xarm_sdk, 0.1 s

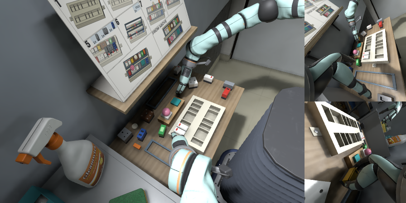R 528 -73 54, 30 3 -95, -18 98 -3, 40, tips 13 12 104, 17 64 105, 3 65 105. L 350 253 173, 0 0 -100, -71 71 0, 81, tips 13 10 103, 18 -89 104, 3 -90 105. Base. Camera 269 408 671, 43 -44 -79, -82 -56 -14
right.set_servo_cartesian([528.1, -73.3, 53.9, -178.1, 17.4, -168.8])
right.set_gripper_position(417)
right.move_thumb(12.9, 12.4, 104.4)
right.move_index(17.0, 64.5, 105.2)
right.move_middle(3.0, 64.7, 105.3)
left.set_servo_cartesian([349.8, 253.4, 172.7, -179.9, -0.1, -134.9])
left.set_gripper_position(850)
left.move_thumb(12.8, 10.3, 103.3)
left.move_index(17.8, -89.0, 104.3)
left.move_middle(3.4, -89.5, 105.3)
base.move(0.0, 0.0, 0.0)

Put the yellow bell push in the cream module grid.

right.set_servo_cartesian([525.7, -70.1, 82.3, -176.5, 26.8, -170.7])
right.set_gripper_position(260)
right.move_thumb(13.7, 33.6, 100.3)
right.move_index(16.8, 50.2, 102.3)
right.move_middle(3.3, 56.7, 103.4)
left.set_servo_cartesian([349.7, 253.3, 172.9, -179.9, -0.1, -134.8])
